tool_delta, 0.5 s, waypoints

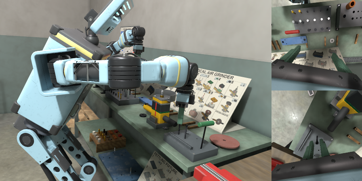R 209 311 796, 0 100 -1, 28 1 96, 21. L 18 152 1435, 2 100 1, -18 0 98, 106. Base. Camera 407, 2 24 97, 100 -7 0

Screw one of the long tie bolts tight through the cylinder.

R500500484500500500479
